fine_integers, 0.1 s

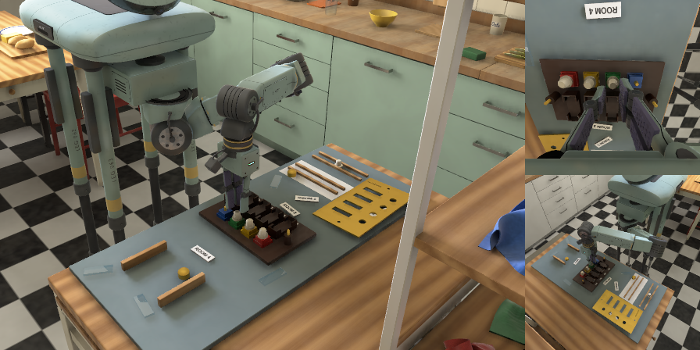R 574 -48 89, 1 0 -100, -100 -2 -1, 22. Base. Camera 1330 -679 770, -62 58 -53, 67 74 1
57419,-4841,8869,-22427,21932,-75,2222,0,0,0

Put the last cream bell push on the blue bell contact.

57201,-1934,10269,-23361,20932,-72,3188,-12,19,0
